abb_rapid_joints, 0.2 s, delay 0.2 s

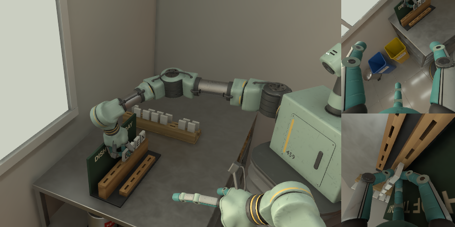R joints 86 52 -99 64 131 -123 107, 485 -496 113, -34 -16 -93, 60 -80 -8, 11, tips 0 -19 147, 8 7 145, -8 7 146. L joints 73 41 -44 119 -118 91 -107, 491 69 363, 30 -70 -65, -90 -44 5, 142, tips 0 82 147, 71 -41 147, -71 -41 147. Torso joints 450. Base. Camera 840 519 991, -40 -74 -54, -89 44 6
T_ROB_R: MoveAbsJ [85.9,51.8,-99.2,64.1,130.6,-123.0,107.4], vmax, fine, tool0;
T_ROB_R: g_MoveTo 10.8;
T_ROB_R: Set_thumb [0.0,-19.2,147.1];
T_ROB_R: Set_index [8.1,6.9,145.2];
T_ROB_R: Set_middle [-8.0,6.7,145.9];
T_ROB_L: MoveAbsJ [73.1,41.3,-44.2,118.7,-117.8,91.2,-107.4], vmax, fine, tool0;
T_ROB_L: g_MoveTo 142.1;
T_ROB_L: Set_thumb [0.0,82.0,146.6];
T_ROB_L: Set_index [71.1,-41.0,146.5];
T_ROB_L: Set_middle [-71.1,-41.1,146.5];
Set_torso [449.9];
Set_base [0.0,0.0,0.0];

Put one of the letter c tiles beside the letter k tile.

T_ROB_R: MoveAbsJ [91.4,53.9,-100.5,69.5,134.6,-128.5,109.3], vmax, fine, tool0;
T_ROB_R: g_MoveTo 27.6;
T_ROB_R: Set_thumb [0.0,-24.0,147.2];
T_ROB_R: Set_index [17.1,11.1,146.1];
T_ROB_R: Set_middle [-18.0,11.3,146.8];
T_ROB_L: MoveAbsJ [73.1,41.3,-44.2,118.8,-117.8,91.2,-107.3], vmax, fine, tool0;
Set_base [-0.1,0.1,0.0];
